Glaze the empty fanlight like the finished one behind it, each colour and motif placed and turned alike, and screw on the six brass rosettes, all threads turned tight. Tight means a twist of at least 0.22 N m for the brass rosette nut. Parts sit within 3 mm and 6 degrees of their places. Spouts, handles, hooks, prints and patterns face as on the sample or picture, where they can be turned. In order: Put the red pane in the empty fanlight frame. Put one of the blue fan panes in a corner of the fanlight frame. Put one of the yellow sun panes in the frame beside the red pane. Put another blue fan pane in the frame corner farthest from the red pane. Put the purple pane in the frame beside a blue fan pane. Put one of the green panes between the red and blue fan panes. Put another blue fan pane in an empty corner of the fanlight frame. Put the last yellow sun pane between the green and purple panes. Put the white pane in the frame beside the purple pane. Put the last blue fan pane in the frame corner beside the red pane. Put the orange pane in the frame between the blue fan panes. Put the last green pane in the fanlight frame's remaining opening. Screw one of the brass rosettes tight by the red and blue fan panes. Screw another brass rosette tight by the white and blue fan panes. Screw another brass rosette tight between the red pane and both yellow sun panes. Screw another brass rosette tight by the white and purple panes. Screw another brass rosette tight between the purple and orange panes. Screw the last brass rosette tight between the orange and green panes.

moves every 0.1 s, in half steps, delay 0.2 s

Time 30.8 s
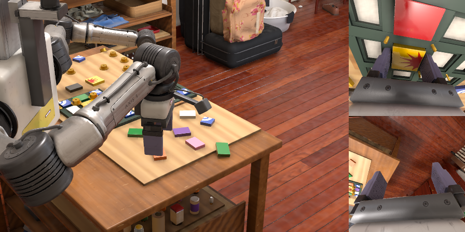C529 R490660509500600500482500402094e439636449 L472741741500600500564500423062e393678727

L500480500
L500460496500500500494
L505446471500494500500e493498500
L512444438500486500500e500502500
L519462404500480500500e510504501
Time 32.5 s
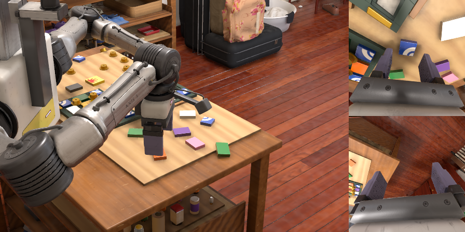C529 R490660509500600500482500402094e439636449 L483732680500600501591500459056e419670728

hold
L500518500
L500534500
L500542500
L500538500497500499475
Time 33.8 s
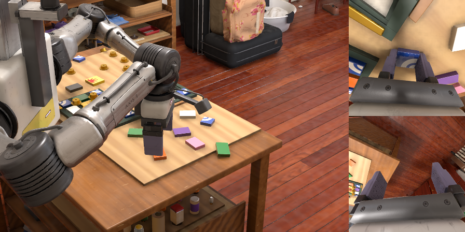C529 R490660509500600500482500402094e439636449 L483743680500600500591500458039e422670728

L500488500500500500490
L501472502500502500500
L500446507500506500500
L499432520500512500500
L496444557500528500500
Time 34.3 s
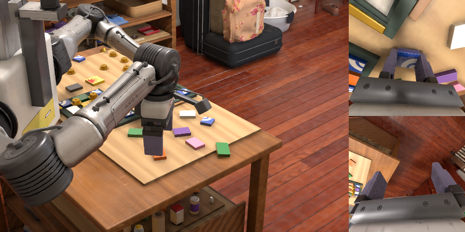C529 R490660509500600500482500402094e439636449 L483739680500600500591500457039e419670728

L493472590500546500500
L492496602500554500500
L493512593501550502500e455512500
L497524559503534501500
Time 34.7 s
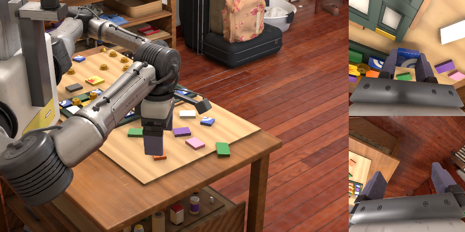C529 R490660509500600500482500402094e439636449 L482729693500600499578499437039e407672729

L500530526502516499500
L500522507
hold
hold
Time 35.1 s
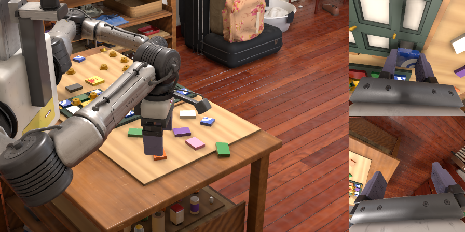C529 R490660509500600500482500402094e439636449 L481734704500600500563500423039e404673729

hold
L499512498
L499524498
L500526500
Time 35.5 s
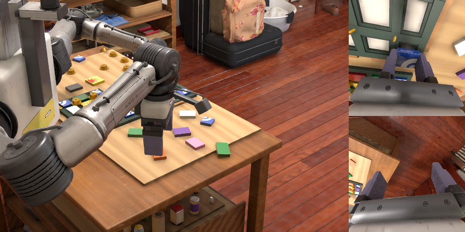C529 R490660509500600500482500402094e439636449 L481735704500600500563500423039e405673729

L502518499
L500514500
L500512500500500500510
L500508500500500500507
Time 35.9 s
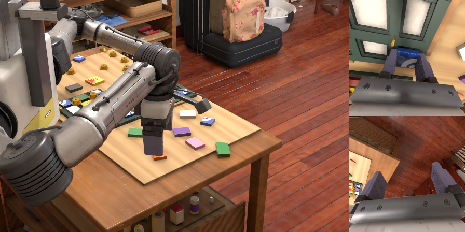C529 R490660509500600500482500402094e439636449 L481739704500600500563500423039e406672729

hold
hold
hold
hold
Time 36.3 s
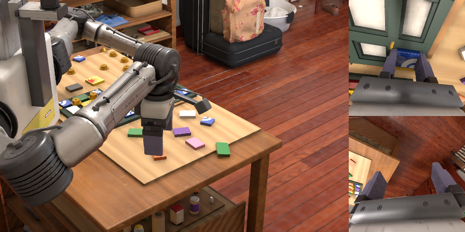C529 R490660509500600500482500402094e439636449 L481741704500600500563500423048e406672729

hold
hold
L500478500
L501456494500502500510
L514444467500510500500
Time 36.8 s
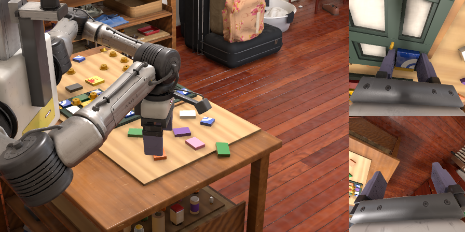C529 R490660509500600500482500402094e439636449 L481738704500600500563500423046e406672729

L532446435500518500500
L549464402500526500500
L557486385500530500500
L555500379500534500500
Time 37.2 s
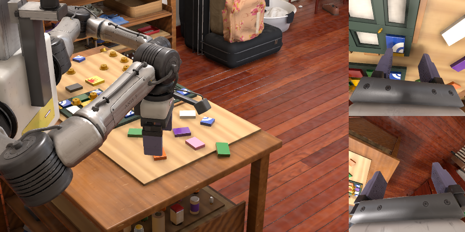C529 R490660509500600500482500402094e439636449 L488729689500600500551500414056e415670728

L555502379498534501500
Re500500500 L553502383498532501500e627470457
L551504391500530500500
R500500500 L537512421499522498500
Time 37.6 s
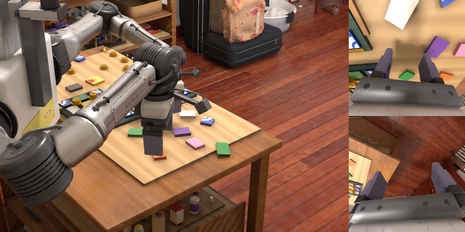C529 R490660509500600500482500402094e439636449 L498729667499600500532500405056e442664722

L520524454500512500500
L505518482500504500500
hold
hold
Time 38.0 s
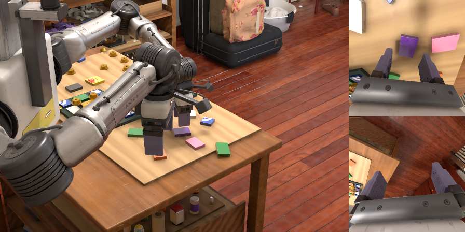C529 R490660509500600500482500402094e439636449 L504733655500600501522501402056e455662715

L501500502
hold
hold
L500516500
L500534500
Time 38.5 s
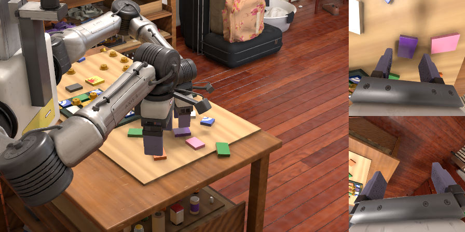C529 R490660509500600500482500402094e439636449 L504733655500600500522500402056e455662716

L500542500
L500538500500500500475
L498528501
L498520501
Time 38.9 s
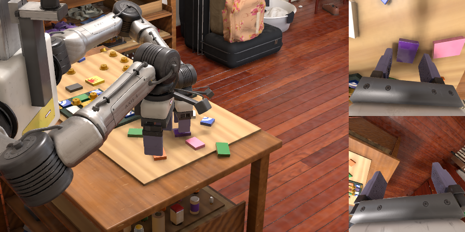C529 R490660509500600500482500402094e439636449 L504740655500600500522500402056e456664715

L500510500
hold
hold
L500500500
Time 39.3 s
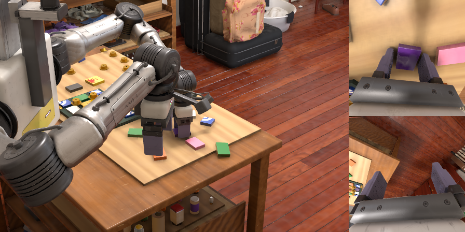C529 R490660509500600500482500402094e439636449 L504743655500600500522500402044e457665714

hold
hold
L500486500
L499466503
L493440514500508500500
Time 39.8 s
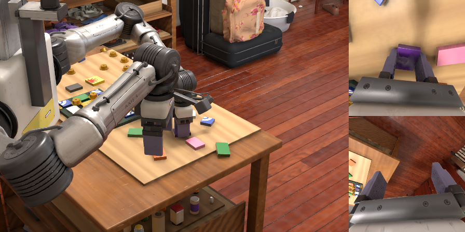C529 R490660509500600500482500402094e439636449 L504742655500600500522500402039e457665714

L483426532498518501500
L464446566498534501500
L450478596500548500500
L440498610500554500500
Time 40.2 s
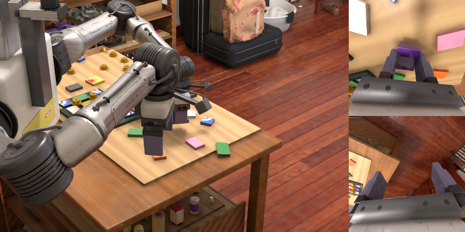C529 R490660509500600500482500402094e439636449 L501729662500600500509500400039e446664720

L438500611500556500500
L441500612502558499500e373532524
L443500611502558499500e378536514
L443500611501558502500e387534506
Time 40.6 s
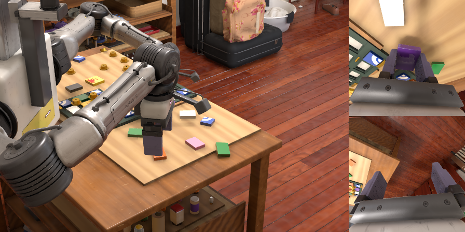C529 R490660509500600500482500402094e439636449 L486729688501600500464500407039e419669728

L442502609501558502500e395526499
L445506607501556502500
L450510596502550499500
L466522565502534499500
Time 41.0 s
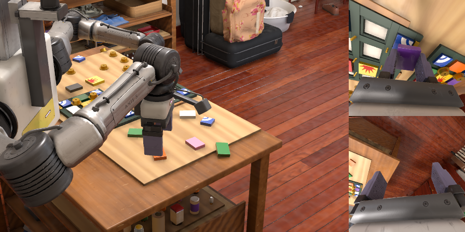C529 R490660509500600500482500402094e439636449 L474730710500600499431499428039e397675728

L484532531500518500500
L497524509
hold
hold
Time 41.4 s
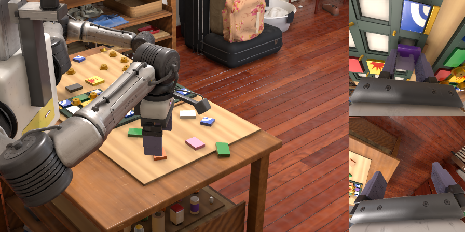C529 R490660509500600500482500402094e439636449 L470734717500600499422499437039e391675727

L500500500
L502502499e497508499
L502512499
L500522500
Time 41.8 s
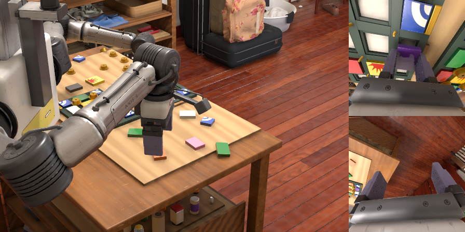C529 R490660509500600500482500402094e439636449 L470735717500600500422500437039e391675727

L500524500
L500520500502500499500
L500514500
L500512500500500500510
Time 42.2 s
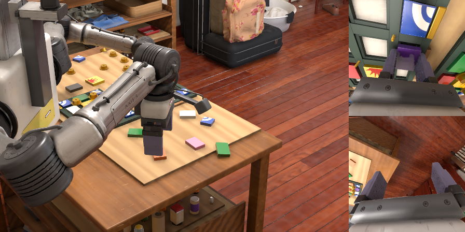C529 R490660509500600500482500402094e439636449 L471740717500600500422500437039e391676727

L500506500500500500507
hold
L500500500
hold
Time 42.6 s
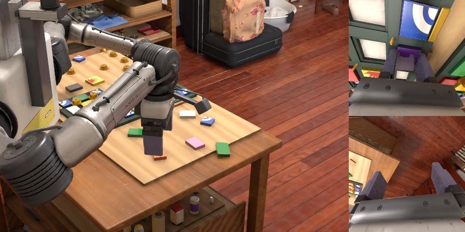C529 R490660509500600500482500402094e439636449 L471741717500600500422500437046e392675727

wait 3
L500482500
L502462496500500500510
L518446476501504502500e514496503
L538442452502510503500e547498506
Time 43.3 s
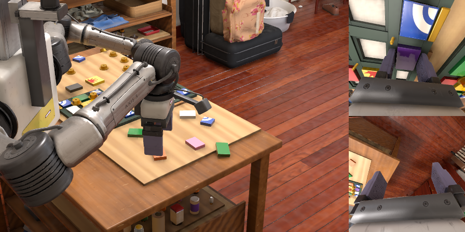C529 R490660509500600500482500402094e439636449 L471738717500600500422500437046e391675727

L558460424503514505500
L569484408503518505500
L573500403503518505500
L572502401503518505500
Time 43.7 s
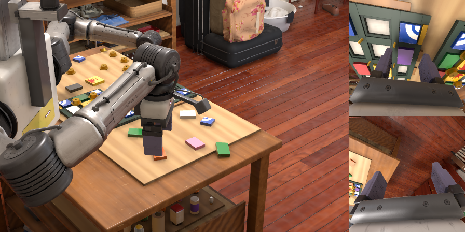C529 R490660509500600500482500402094e439636449 L479729705498600502418500443056e406672729

L572500401503518505500
L574500400503520505500
L574500400503520505500
L574500400503518505500e630470443
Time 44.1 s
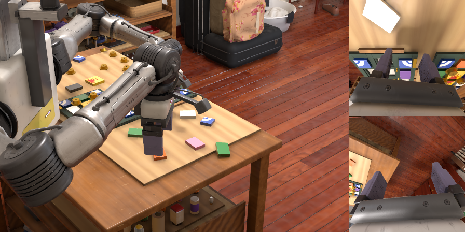C529 R490660509500600500482500402094e439636449 L495729685495600506411498454056e434666725

L573498403503518505500
L573498403503518505500
L572500401503518505500
L574500400502518506500
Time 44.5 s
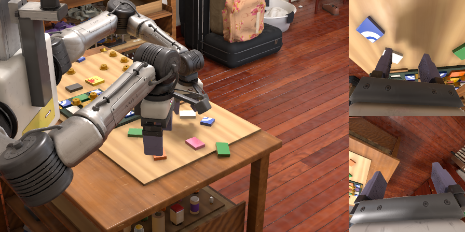C529 R490660509500600500482500402094e439636449 L511729665491599509406495467056e460661712

L575500402502520506500e597492402
L573500403502520506500e586492400
L570500405503518505500e576496396
L563504412503516505500
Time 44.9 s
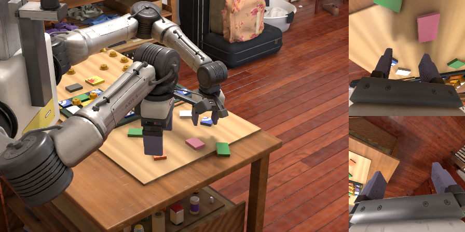C529 R490660509500600500482500402094e439636449 L526729644488598512402491480056e481659692

L544514439500512504500
L524522468
L510518489500502500500
hold
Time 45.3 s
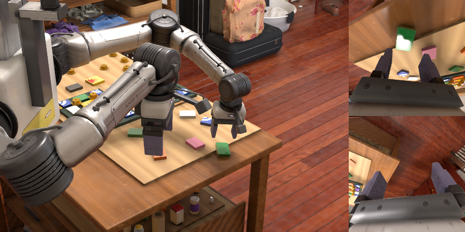C529 R490660508500600500482500402094e439636449 L538731628485598515401487490056e490661677

hold
hold
L496518505
L493536507
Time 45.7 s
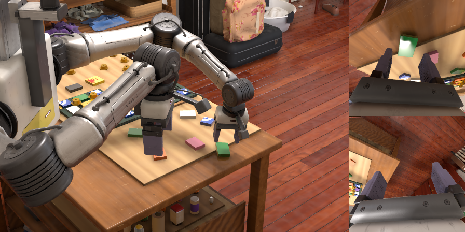C529 R490660509500600500482500402094e439636449 L539732627486598515401487490056e491661676

L491546508502502499500
L493542507502502499475
L496532505
L498522504
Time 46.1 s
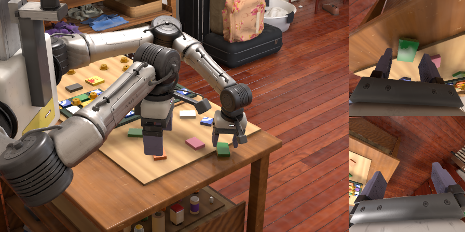C529 R490660509500600500482500402094e439636449 L537739629486598516401488491056e491666676

hold
hold
L500500500
hold
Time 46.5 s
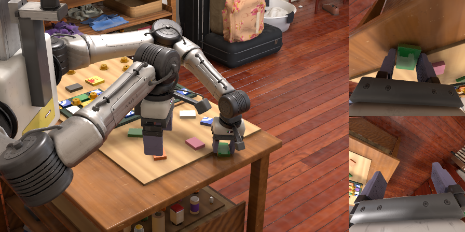C529 R490660509500600500482500402094e439636449 L537743629486598516401488491040e491667676

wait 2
L500484500
L499464503e497476509
L495434518499496498500e487458525
L488422541499492498500
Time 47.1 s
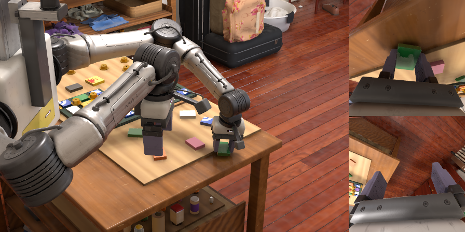C529 R490660509500600500482500402094e439636449 L536740629486598516401488491039e490665677

L473444579498488497500
L460476609498484494500
L453498623498482494500
L453502623497480495500
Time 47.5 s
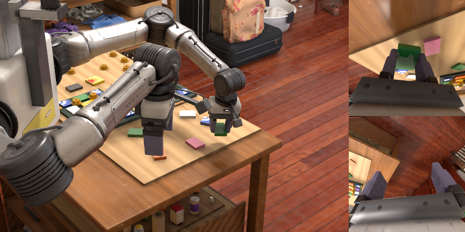C529 R490660509500600500482500402094e439636449 L532729644488598514402491483039e481659692

L456500623497480495500e408506590
L456498623497480492500e404506580
L456500623497480492500e403510572
L455502622497480495500
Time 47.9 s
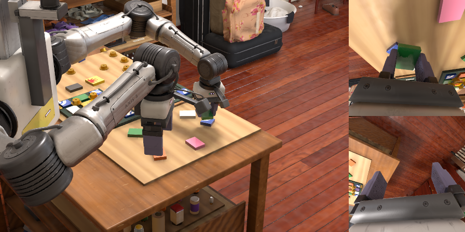C529 R490660509500600500482500402094e439635448 L522729670492599510405495469039e462660711

L455500622497482495500
L456502623497482495500
L456500623497480495500
L456500623497480495500e410522529
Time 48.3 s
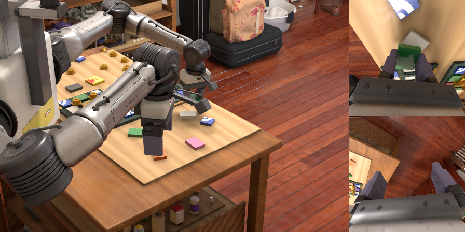C529 R490660509500600500482500402094e439635448 L512729695495600506410498457039e441664722

L456500623497480495500e416522521
L456500621495480496500e424520515
L457502618495482496500e435516511
L461510610497484495500
